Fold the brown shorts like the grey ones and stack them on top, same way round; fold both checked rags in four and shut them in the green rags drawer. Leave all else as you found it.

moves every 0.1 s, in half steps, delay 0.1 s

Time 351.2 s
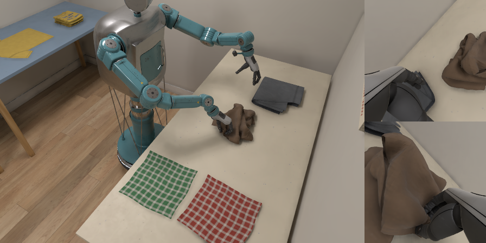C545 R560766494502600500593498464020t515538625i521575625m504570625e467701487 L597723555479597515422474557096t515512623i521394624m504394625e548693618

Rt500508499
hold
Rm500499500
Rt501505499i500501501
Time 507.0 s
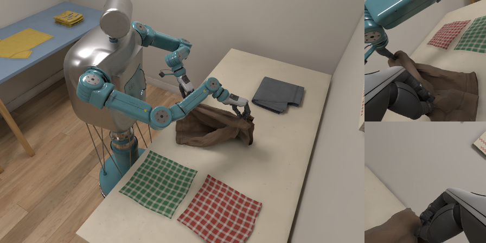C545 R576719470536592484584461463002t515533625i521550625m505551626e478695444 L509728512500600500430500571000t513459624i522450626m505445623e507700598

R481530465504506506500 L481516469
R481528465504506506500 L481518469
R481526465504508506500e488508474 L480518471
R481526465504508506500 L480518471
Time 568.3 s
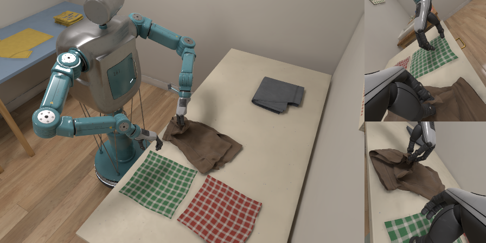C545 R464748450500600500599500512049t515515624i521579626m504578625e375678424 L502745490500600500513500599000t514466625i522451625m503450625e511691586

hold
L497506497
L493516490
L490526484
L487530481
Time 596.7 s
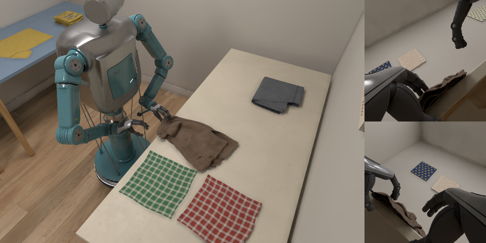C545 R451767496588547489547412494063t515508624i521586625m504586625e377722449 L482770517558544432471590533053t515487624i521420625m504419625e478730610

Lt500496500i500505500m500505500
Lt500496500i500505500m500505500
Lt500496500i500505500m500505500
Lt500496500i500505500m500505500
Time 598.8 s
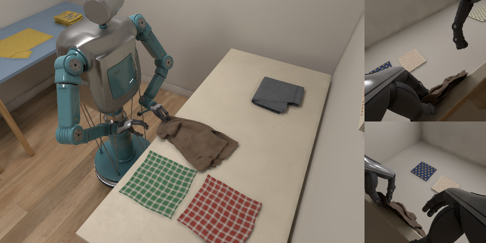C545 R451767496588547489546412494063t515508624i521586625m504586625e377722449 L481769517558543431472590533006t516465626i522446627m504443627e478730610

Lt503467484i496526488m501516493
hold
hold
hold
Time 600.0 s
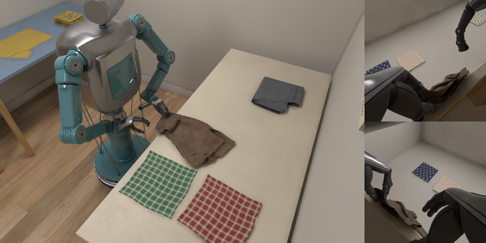C545 R453767503587547489547412495063t515508624i521586625m504586625e380725453 L482769529553546429472589537002t516463625i522447626m506446627e482725621

R516500536 L515500540502508501500
R516500536501498503500 L515500540502510501500
R517500534 L515500540504510502500
R519498535499498502500 L516500541504508502500
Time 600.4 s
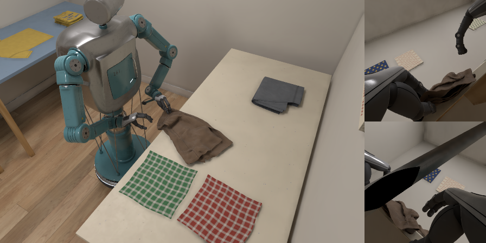C545 R456767510587549490549413495063t515508624i521586625m504586625e382727456 L485769537548548426474588540002t516463625i522447626m506446627e485721626

R517500534499498502500 L516498541502508501500e517472525
R517500534 L515498540502508501500e516472523
R513500528502498501500 L512500532501506503500
R509500519 L509500524501506503500
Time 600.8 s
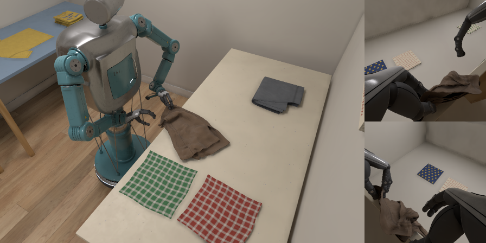C545 R460767518586550491549413495063t515508624i521586625m504586625e385730462 L488769546543550425475587543002t516463625i522447626m506446627e489714633

R504500511 L505500513
hold
hold
hold
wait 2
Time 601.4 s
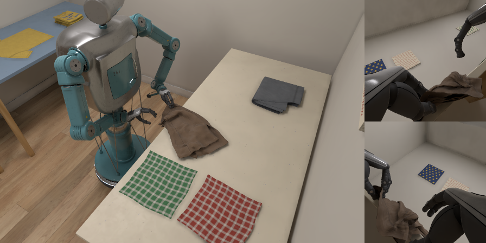C545 R460767519586550492549413495063t515508624i521586625m504586625e386731463 L488769547541550424476587544002t516463625i522447626m506446627e489713634

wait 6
R501500498 L500500500
R502500496 L499500497
R503500495 L501500494 B498502500
R502500490 L502500490 B496504500
R501500487 L503500488 B495505500
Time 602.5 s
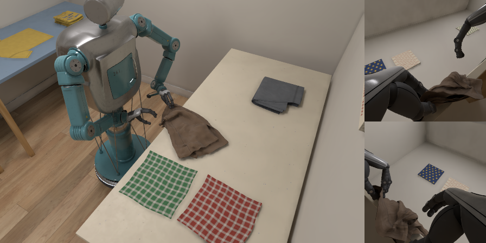C545 R461767519586550492549413495063t515508624i521586625m504586625e386731463 L488769547541550424476586544002t516463625i522447626m506446627e489713634

R503500484 L503500484 B495506500
R505500480 L503500479 B494508500
R504500478e505488480 L504500478 B492509500
R505500476 L505500476 B491509499
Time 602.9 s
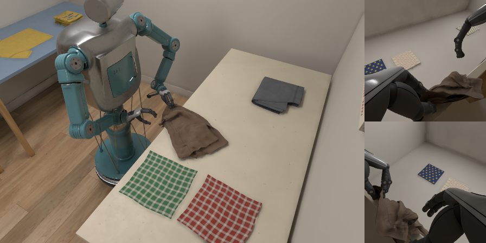C545 R461767519586550492549413495063t515508624i521586625m504586625e385729464 L488769547541550424476587544002t516463625i522447626m506446627e489714636

R504500471 L504500473 B491510499
R505500469 L505500469 B491511500
R505500469 L507500470 B490511500
R505500469 L505500469 B489511500
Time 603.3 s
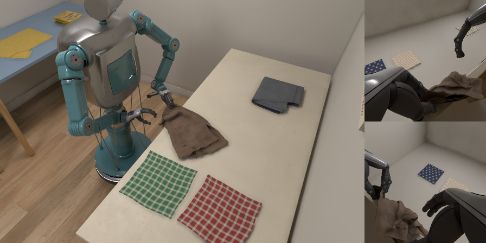C545 R461767519586550492550413495063t515508624i521586625m504586625e383726467 L488769547541550424476587544002t516463625i522447626m506446627e488716639

R506500468 L504498469 B489512500
R506500468 L505498469 B490512499
R507500470 L507500470 B490511499
R505500469 L505500469 B490511500
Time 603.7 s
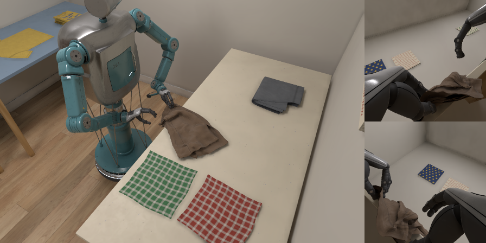C545 R460767519586550492550413495063t515508624i521586625m504586625e381724470 L488769547541550424476587544002t516463625i522447626m506446627e487718642

R504500471 L503500470 B490511500
R505500474 L505500476 B491510500
R505500476 L505500476 B492509500
R504500478 L504500478 B493508500
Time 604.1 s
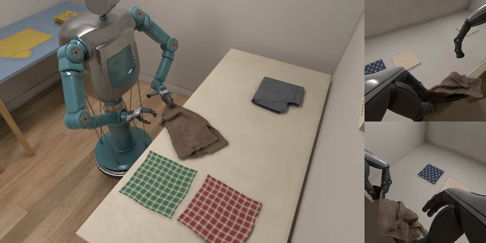C545 R460767519586550492549413495063t515508624i521586625m504586625e379721473 L488769547541550424476587544002t516463625i522447626m506446627e486719644

R503500479 L504500482e504502482 B494507499
R503500484 L502500486 B495505499
R501500487 L503500488 B496504500
R502500492500498500500 L502500492 B497503500
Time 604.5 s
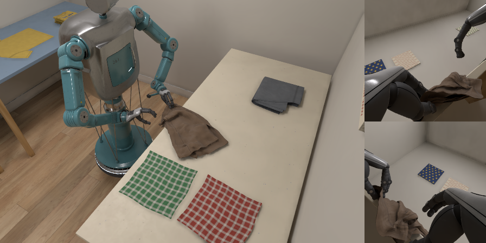C545 R460767519586550491549413495063t515508624i521586625m504586625e378720475 L488769547541550424476587544002t516463625i522447626m506446627e486720644

R502500496 L500500496
hold
hold
hold
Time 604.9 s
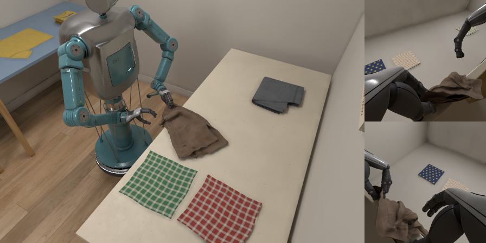C545 R460767519586550492549413496063t515508624i521586625m504586625e378719475 L488769547541550424476586544002t516463625i522447626m506446626e486720644

hold
L500500500
R500502500499500497500t500496500i500504500m500504500
R501508503499504493500t500495500i500505500m500505500
R501514507498506486500t500495500
R501520512497508479500
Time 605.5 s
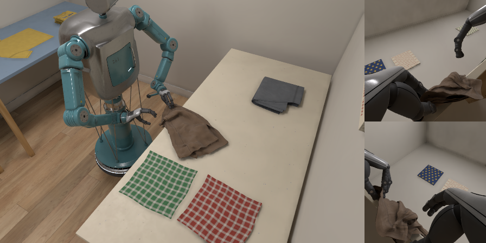C545 R460768519588546490546411495070t515505624i521590625m504589625e379722478 L488769547541550424476586544002t516463625i522447626m506446626e486720644

R501524512494512475500
R500526513495512473500
R501526512496512472500
R503526512495512473500
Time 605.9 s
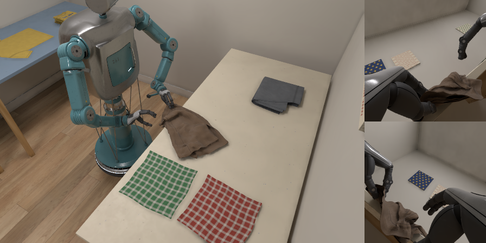C545 R461772521594531483531405496073t515503624i521591625m504590625e381729488 L488769547541550424476586544002t516463625i522447626m506446626e486720644

R508524510496512476500
R515520505496510480500
R525514498497506488500
R535506492
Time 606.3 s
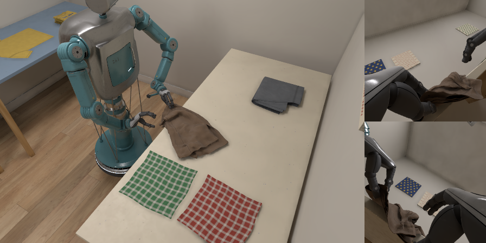C545 R463776523596511475511401497073t515503624i521591625m504590625e389736509 L488769547541550424476586544002t516463625i522447626m506446626e486720644

R541504488500502500500
R543502487
R543500489
R538494489
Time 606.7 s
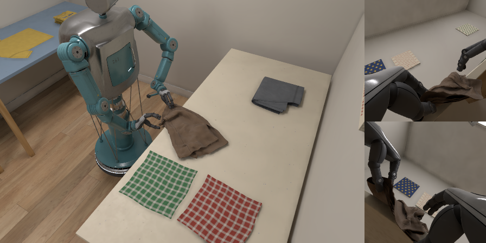C545 R472777521596510474510401497073t515503624i521591625m504590625e395736513 L488769547541550424476586544002t516463625i522447626m506446626e486720644

R528486491
R515474496
R504466500501500503500
R495458502502500505500
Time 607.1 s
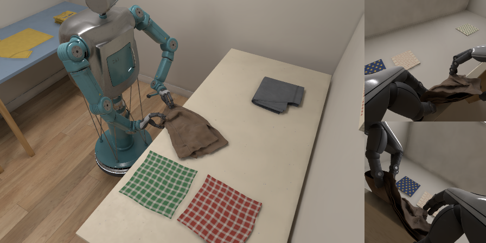C545 R477773519596511474510401497073t515503624i521591625m504590625e395734506 L488769547541550424476586544002t516463625i522447626m506446626e486720644

R489456504503500508500
R489464504503500508500
R494476504502498505500
R497488503
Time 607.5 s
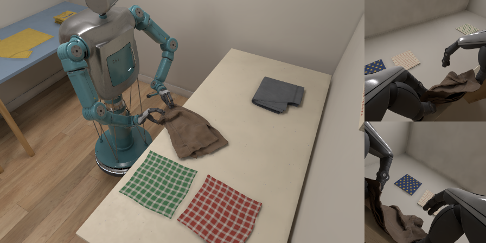C545 R475765520595517474516401495073t515503624i521591625m504590625e390731495 L488769547541550424476587544002t516463625i522447626m506446626e486720644

hold
R500500500
R500500500500500500500
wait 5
R500502500t500505500i500495500m500495500
R500504500499500502500t500506500i500494500
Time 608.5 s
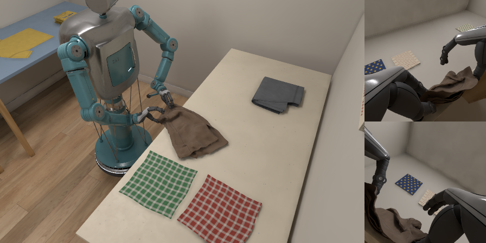C545 R475764520595517474517402495073t515503624i521591625m504590625e390731495 L488769547541550424476586544002t516463625i522447626m506446626e486720644

R498506499i500494500m500495500
R498506499t500505500i500494500m500495500
R498506499502500501500t500505500i500494500m500495500
R500506500501500503500t500505500i500495500m500495500
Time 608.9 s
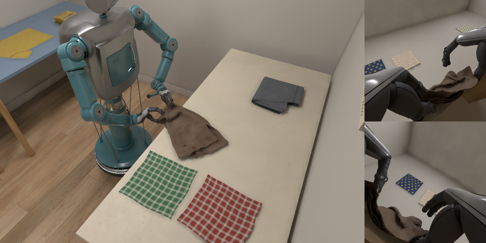C545 R475765520595518474518402495060t515509624i521583625m504584625e390731495 L488769547541550424476586544002t516463625i522447626m506446626e486720644

R498506499t500505500i500495500m500495500
R498506499t500504500i500495500m500495500
Rt500504500i500495500m500495500
R500504500501500503500t500504500i500495500m500496500
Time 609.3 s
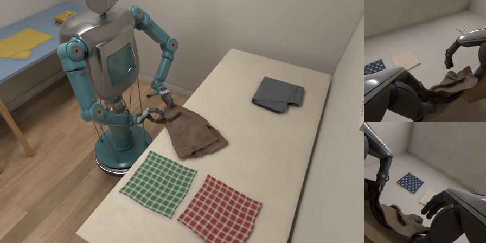C545 R474767520595519474519402495048t515514624i521577625m504578625e390731496 L488769547541550424476586544002t516463625i522447626m506446626e486720644

R498506499t500504500i500495500m500496500
R498506499t500504500i500496500m500496500
R498506499t500504500i500496500m500496500
R498506499501500503500t500504500i500496500m500496500
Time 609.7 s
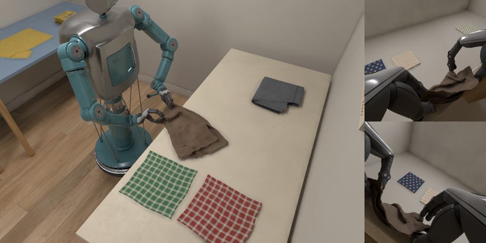C545 R474768520594521474520402495039t515518624i521571625m505572625e390732496 L488769547541550424476586544002t516463625i522447626m506446626e486720644

R497506501t500504500i500496500m500496500
Rt500505500i500496500m500496500
R500504500t500505500i500496500m500496500
R500506500501500503500t500505500i500496500m500496500
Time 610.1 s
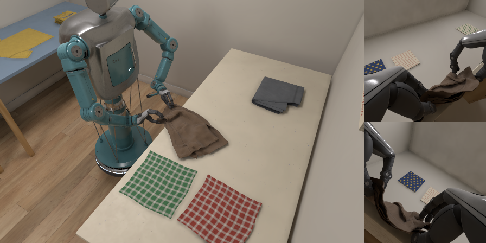C545 R474769520594522474521402494029t516523624i521566625m505568625e389732496 L488769547541550424476586544002t516463625i522447626m506446626e486720644

R498506499t500505500i500496500m500496500e505498498
R498506499t499505500i500495500m500496500
R500504500t499505500i500495500m500496500
R498506499t499505500i500495500m499496500
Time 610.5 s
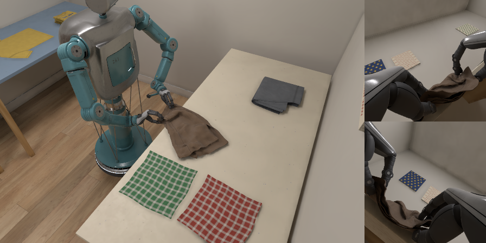C545 R474770520594523475522403494021t516527625i521562625m505563625e390732496 L488769547541550424476586544002t516463625i522447626m506446626e486720644

R498506499501500503500t500505500i500495500m499496500
R498506499t500506500i500495500m500496500
Rt500506500i500494500m500495500
Rt500506499i500494499m500495500
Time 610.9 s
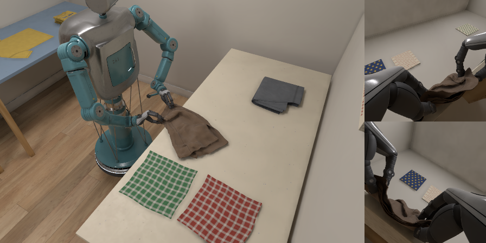C545 R473771520594524475523403493010t515532625i521557626m504559625e390732496 L488769547541550424476586544002t516463625i522447626m506446626e486720644

Rt500507499i500493499m500495500
Rt500507499i500493498m500495500
Rt500502499m500495500
Ri499498499m500494500
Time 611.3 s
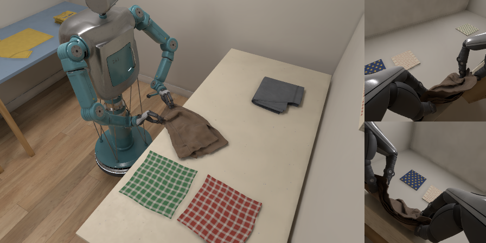C545 R473771520594524475523403493003t515535625i522552626m504553626e390732497 L488769547541550424476586544002t516463625i522447626m506446626e486720644

Rt500505499m500496500
Rt501518495i498491497m501496498
Rt503529489i498483493m501494495
Rt504536484i498477489m501490493
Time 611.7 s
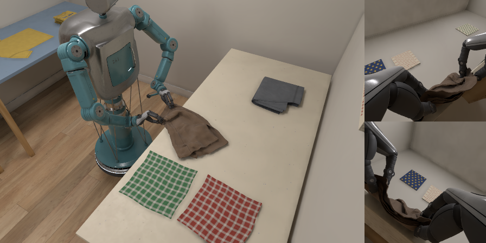C545 R473771520594524475523403493002t515535625i521552626m504551626e390732497 L488769547541550424476586544002t516463625i522447626m506446626e486720644

hold
hold
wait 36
R503490499501500507500 L503490499504498502500
R506476496502500514500 L506478496509498504500
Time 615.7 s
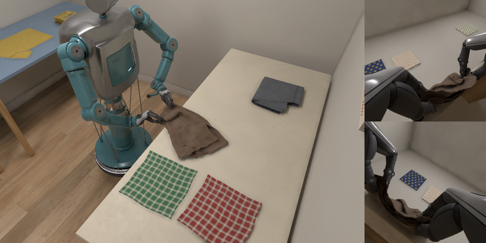C545 R473771520594525475524403493000t515536625i521552626m503551625e389731495 L488769547541551424476586544002t516463625i522447626m506446626e486719645

R508462493505498522500 L511462494514498509500
R510454489507498528500 L514452493517496510500
R511448490508496530500 L513448491519496511500
R511446490508496530500 L513448491519496511500
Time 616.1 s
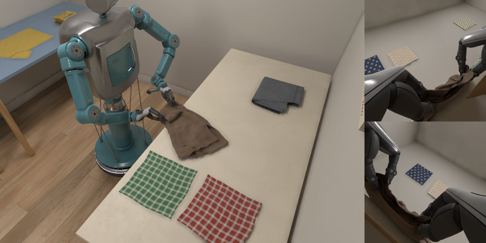C545 R475764518588542477541409490000t515536625i521552626m503550625e385725482 L490761546539561431469579553002t516464625i522447626m506446626e490713649

R511446490508496530500 L515446491519498511500e530462507
R513444491508496530500e498458453 L515444491519498511500
R513442491507496532500e505456456 L513444491522496510500
R513440491507498532500e510456460 L513440491522496510500
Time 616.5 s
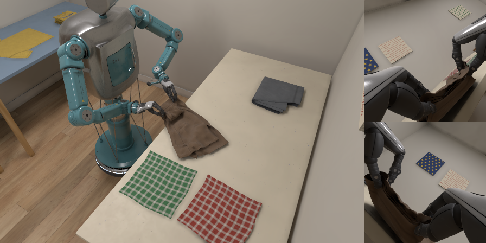C545 R477753516576562483560422486000t515536625i521552626m503550625e384716472 L493750544535573441462568563002t516464625i522447626m506446626e497705650

R512438492506498529500e516456466 L514438493519496511500
R512436492505498527500e521454468 L516436494518496513500
R513434491505498527500 L515434491518498513500
R512432488505498527500 L515430491519498511500
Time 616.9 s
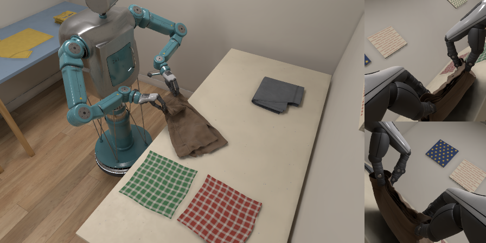C545 R479740515562577487576437484000t515536625i521552626m503550625e388706465 L495737543529584453455555570002t516464625i522447626m506446626e503695647

R512430488504498528500 L515428491519496511500
R514430489504498528500e544436476 L515426491521496512500e529432470
R514428489504500528500e547430480 L515424491520496514500e528426469
R514428489504500528500 L515424491518496513500m499513493e522426472
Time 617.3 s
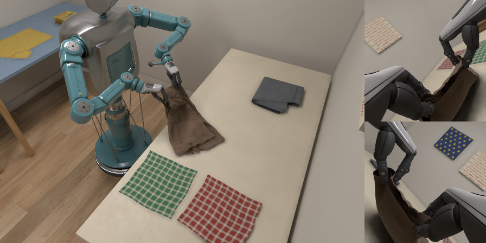C545 R481727514548587491586451484000t515536625i521552626m503550625e394697462 L497724541523591464451542576002t516463625i522447626m506447626e508686643

R513428491504500528500 L515424491519496511500
R514428489504500528500 L515424491521496512500
R511428490506500529500 L514424493520496514500i496525488
R510428492505500527500 L511424494518496513500
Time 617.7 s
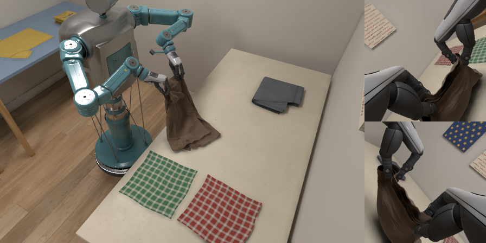C545 R483712513529595495594470484000t515536625i521552626m503550625e403683459 L499709540515596478446527580000t516463625i522448626m503449625e512671637

R508426493503500521500 L509424495514496509500e501440478
R505426494502500514500 L508424497510498507500e499444484
R503428495502502510500e518446504 L505424498506498505500e497450488
R500428496500502509500 L504424500505496503500
